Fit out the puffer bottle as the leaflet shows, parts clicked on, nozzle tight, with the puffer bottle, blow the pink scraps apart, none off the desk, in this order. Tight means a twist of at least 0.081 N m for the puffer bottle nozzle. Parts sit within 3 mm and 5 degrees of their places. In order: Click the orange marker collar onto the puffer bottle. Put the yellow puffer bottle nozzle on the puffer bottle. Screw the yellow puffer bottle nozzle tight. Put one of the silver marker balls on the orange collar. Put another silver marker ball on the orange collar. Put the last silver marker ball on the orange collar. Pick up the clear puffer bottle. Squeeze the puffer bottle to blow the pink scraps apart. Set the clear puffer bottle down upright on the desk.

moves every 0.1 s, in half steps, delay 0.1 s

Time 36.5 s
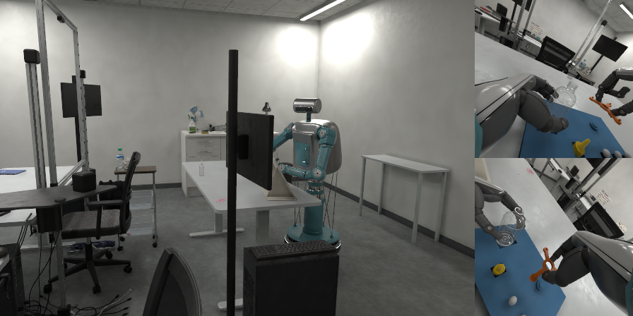C510 R531626940500600501430500429013t515527624i516565626m507545563e574601999 L543639912452534581586500551048t515484624i524422625m506422625e651628852

R510470474499424498500
R511472470499424498500
R513476469500424500500
R513480469500422500500
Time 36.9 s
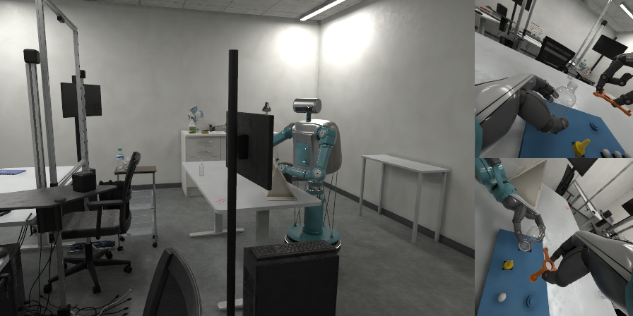C510 R533621934500600500478500402013t515527624i516565626m507545563e567596999 L543639912452534581586500551048t515484624i524422625m506422625e651628852

R515484467500422500500
R515486465499424498500
R515490462500424500500
R517494460500424500500
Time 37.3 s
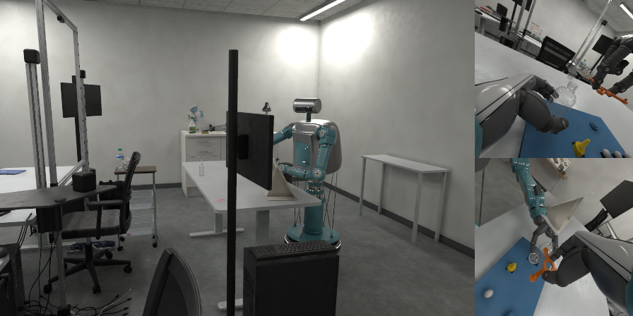C510 R536618927500600500533500406013t515527624i516565626m507545563e560594999 L543639912452534581586500551048t515484624i524422625m506422625e651628852

R518494459500424500500
R518494459500424500500
R517494458498424501500e474470415
R517496460498428501500e475456425
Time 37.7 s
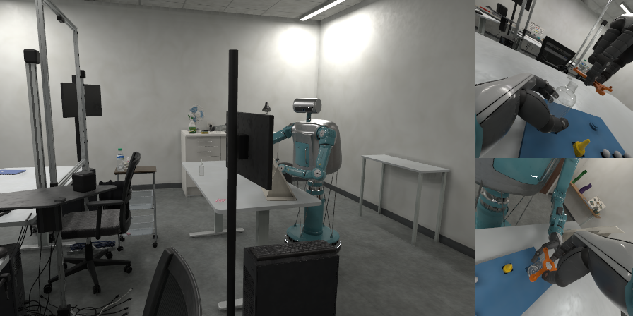C510 R540617918500600499578499437013t515527624i516565626m507545563e554590987 L543639912452534581586500551048t515484624i524422625m506422625e651628852

R515498467500438500500e478448438
R509504477501454502500e485458453
R506512485501472502500e493478472
R502514493500486500500e497492487
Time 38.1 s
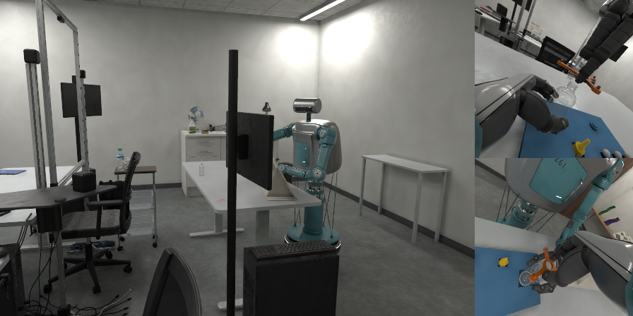C510 R542617913500600500595500468013t515527624i516565626m507545563e551582977 L543639912452534581586500551048t515484624i524422625m506422625e651628852

R500508497
hold
hold
R500502500500504500500
R500504497500510500500
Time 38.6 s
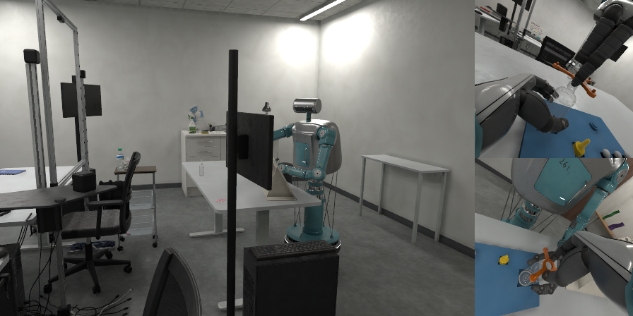C510 R542618912500600499595500470013t515527624i516565626m507545563e551582977 L543639912452534581586500551048t515484624i524422625m506422625e651628852

R500506497500516497500
R499508496500518497500
R499510498500514497500
R499510498499508498500
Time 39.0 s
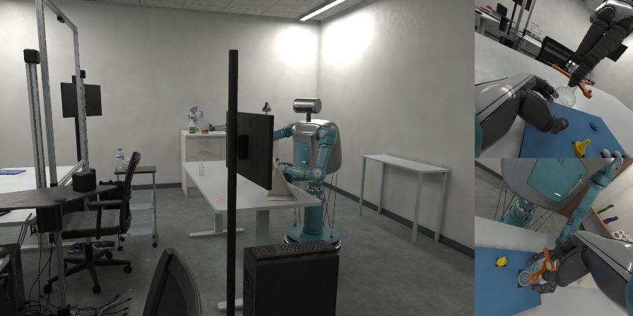C510 R542620912502600500592498460013t515527624i516565626m507545563e551583979 L543639912452534581586500551048t515484624i524422625m506422625e651628852

R500510500
R500510500
R500510500
R500510500
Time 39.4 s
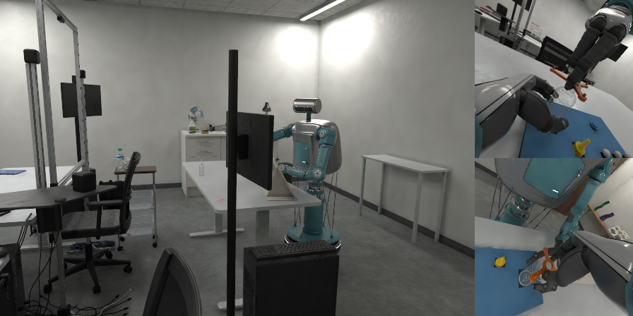C510 R542622912502600499591498458013t515527624i516565626m507545563e551584979 L543639912452534581586500551048t515484624i524422625m506422625e651628852

R502510499
R500510500
R500508500
hold
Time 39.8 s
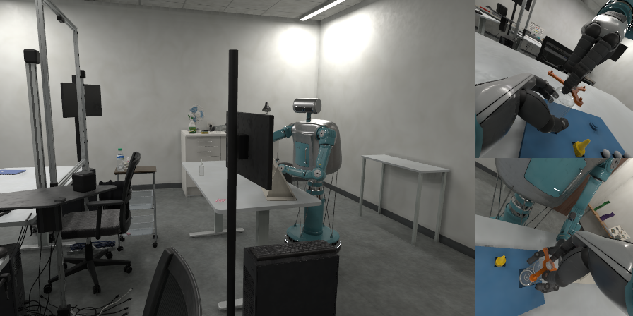C510 R542624912502600499591498458013t515527624i516565626m507545563e552585979 L543639912452534581586500551048t515484624i524422625m506422625e651628852

hold
hold
Rt501507498i501494498 L500502500
Rt499500500i500499500 L500506500
Rt500499500i500501500
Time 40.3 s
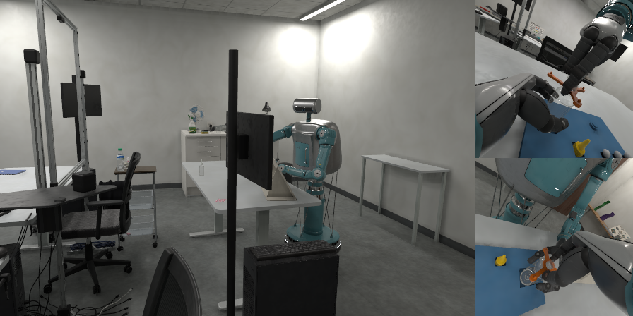C510 R542624912502600499591498458014t515527624i516565626m507545563e552585979 L543639912452534581586500551048t515484624i524422625m506422625e651628852

Rt500498500i500501500
Rt500498500i500502500
R500498500t500498500i500502500
R500488500i500502500
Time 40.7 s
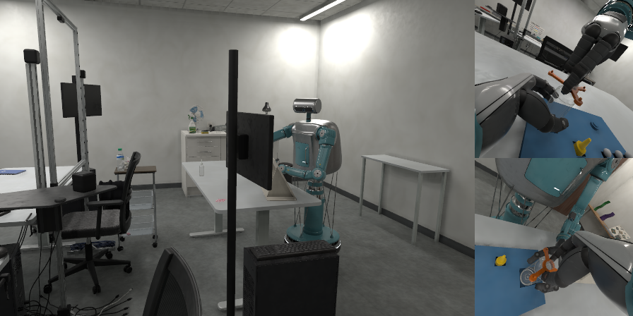C510 R542624912502600499591498458017t515524624i516568626m507545563e552585979 L543639912452534581586500551048t515484624i524422625m506422625e651628852

R500478500500498500500t501500500i500502500m500499505
R500478500501488502500t500501500m500499506
R501486502501474502500m500500507
R501492502500462500500m500500506e495476468
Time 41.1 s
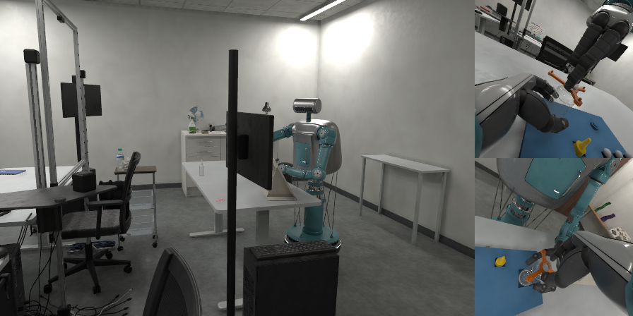C510 R542621912501600500593498463018t515524624i516570626m507544568e551583977 L543639912452534581586500551048t515484624i524422625m506422625e651628852

R501494502500454500500m500500505e492464465
R501494502501452502500i499500500m500500502e492456465
R501494502500450503500m500500502e493456467
R500496500498452501500e496456467
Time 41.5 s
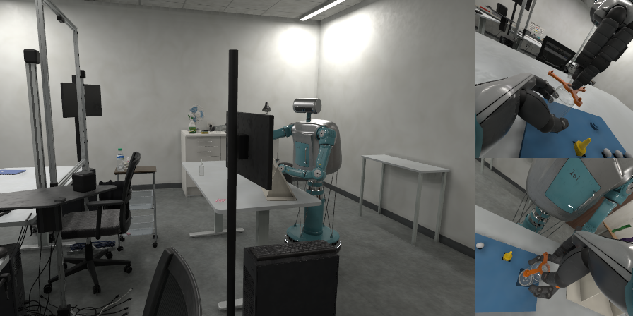C510 R542619912501600500600499495018t515524624i515570626m507543573e549575970 L543639912452534581586500551048t515484624i524422625m506422625e651628852

R500496500500456500500e499460470
R500496500501468502500
R501498502501478502500e500482487
R501500502500488500500
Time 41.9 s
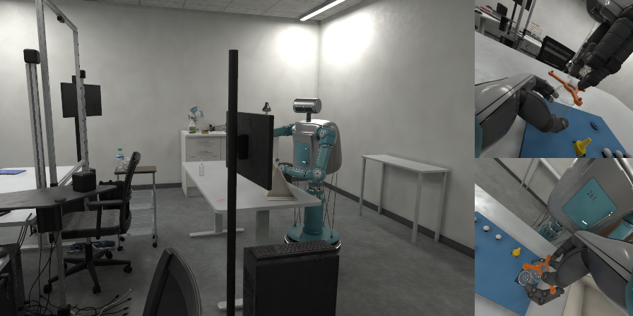C510 R542618912500600500597500523018t515524624i515570626m507543574e549569965 L543639912452534581586500551048t515484624i524422625m506422625e651629852

hold
hold
Rt500503500i500495500
R500502500t500505500i500493500
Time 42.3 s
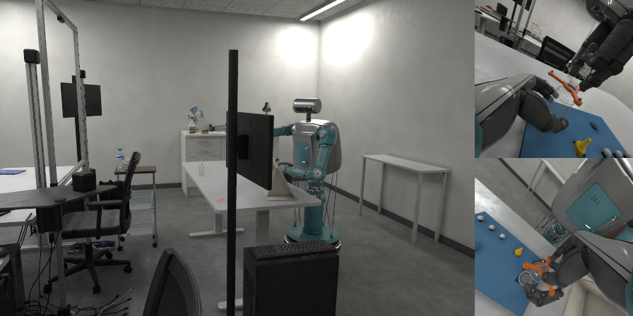C510 R543618912501600500596499527017t515525624i515569626m507543574e549568964 L543639912452534581586500551048t515484624i524422625m506422625e651629852

R500504500i500493499e500494500
R500506500498502501500t500504500e497490503
R500506500i501496499e497490503
R500506500t500505498i501493498m500500498
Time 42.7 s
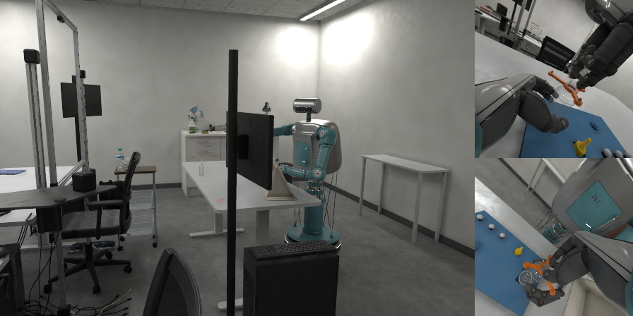C510 R543620912500600499597500526008t515530624i515562625m507543574e549567965 L543639912452534581586500551048t515484624i524422625m506422625e651628852

R502504499t499500500i500501500m499500500
R502506499t500504499i500498499m500500499
R500508500501500502500t501508498i501494498m500500497
R500508500t501511497i501490497
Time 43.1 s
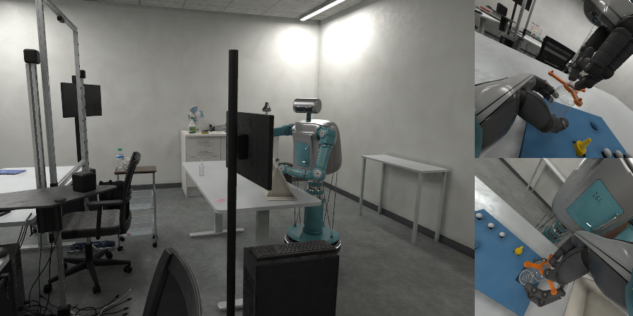C510 R543621912500600500597500526003t515534623i516558624m506544572e549567965 L543639912452534581586500551048t515484624i524422625m506422625e651628852

R500510500t500504499i500497499m500500497
R500512500t500502500i500499500m500500497
R498516501m500500497
R500516500
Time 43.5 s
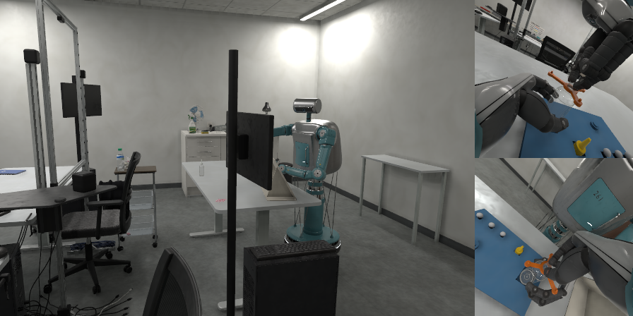C510 R543621912499600500597501526003t515533624i516559624m507544568e549567965 L543639912452534581586500551048t515484624i524422625m506422625e651628852

R500518500
R500518500t501506498i501496499
R499500498t501508498i501495499m500501498
R498500501t501507498i500496499m500500497
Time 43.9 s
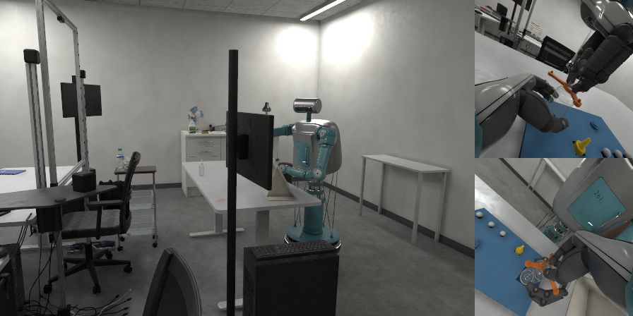C510 R543622912499600500597501526004t515533624i516559624m507544567e549568964 L543639912452534581586500551048t515484624i524422625m506422625e651628852

Ri500495499m500500497
Rm500501497
hold
hold
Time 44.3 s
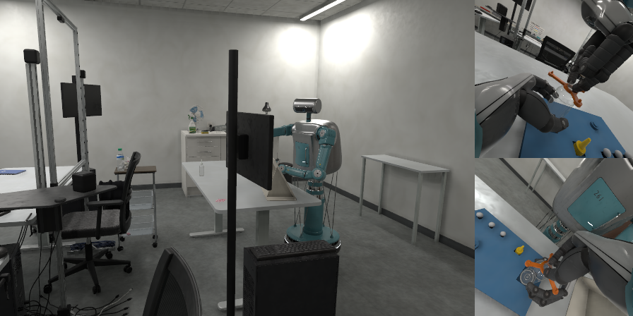C510 R543622912499600500597501526004t515533624i516559624m507545563e549568965 L543639912452534581586500551048t515484624i524422625m506422625e651628852

Rt501505499i501496499
R500500500500492500500t500498501i500502501m500499501
R500500500500480500500m500499505e503488485
R500500500500466500500m500499506e504480476
R500500500500458500500m500499506e506478472
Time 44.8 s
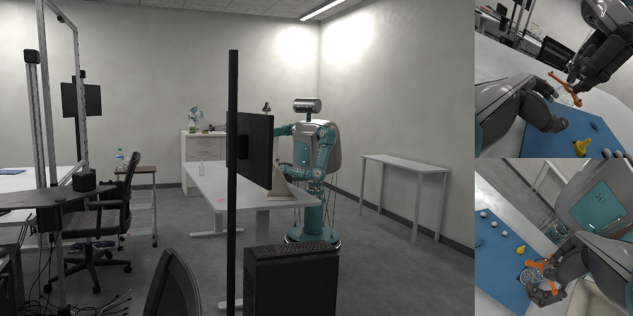C510 R543622912499600500594501535007t515531625i516560625m507544566e550566962 L543639912452534581586500551048t515484624i524422625m506422625e651628852

R500502500500470500500t500501500i499501500m500500504
Rm500500503
Ri500501500
hold
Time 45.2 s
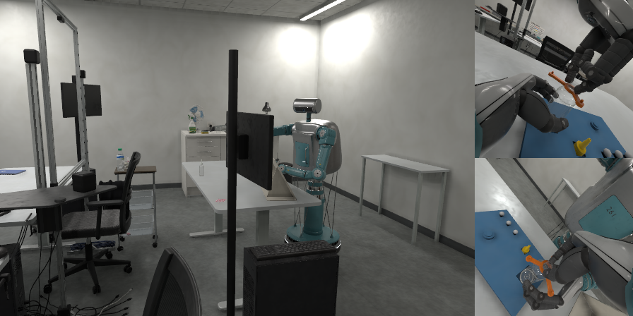C510 R543622912500600500586500551006t515531625i515561625m507544571e550564960 L543639912452534581586500551048t515484624i524422625m506422625e651628852

Rm499500501
R498500501t500505499i500495499
R500500503t501509498i501491498m500500498
R500500503t501511497i502489497m500500497
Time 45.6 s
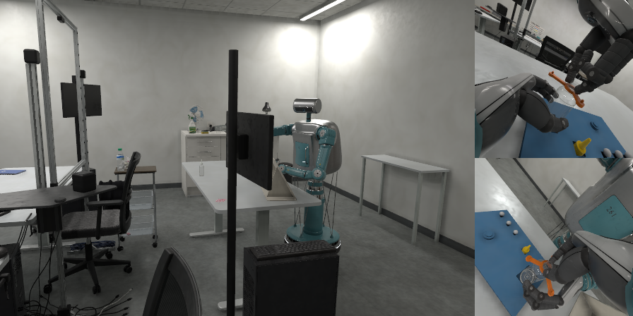C510 R543622912500600500586500550004t515533625i516560625m506544572e550564960 L543639912452534581586500551048t515484624i524422625m506422625e651628852

Rt500507498i501494498m500500497
R500500500500494500500t500504499i500496499m500500497
R500500500500482500500m500500497
R500500500500470500500e504486483
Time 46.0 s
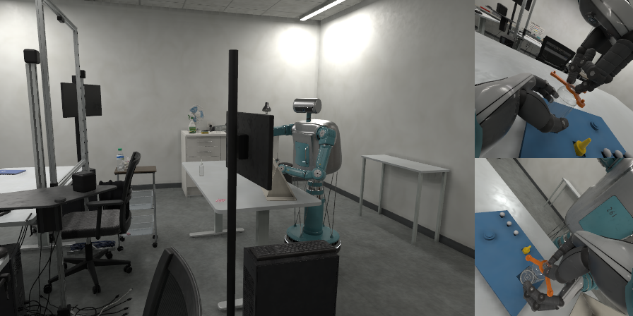C510 R543622913500600500585501553003t515534624i516559625m506544568e550564959 L543639912452534581586500551048t515484624i524422625m506422625e651628852

R500502500500462500500e505476481
R500502500500468500500
R498502501500484500500
Rt500506498i501495498
